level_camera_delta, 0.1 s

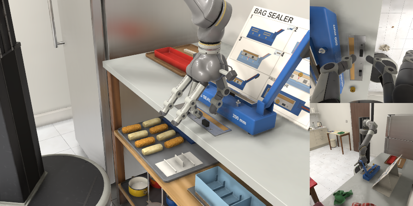R 142 490 915, 0 100 0, -87 0 -49, 27, tips 0 -27 176, 30 122 159, 0 23 178, -30 124 157. Base. Camera 547, -1 46 89, 100 1 0

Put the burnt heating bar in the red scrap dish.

R499464502500500500499t500501500i500502498m500500500r500500500 B500500500
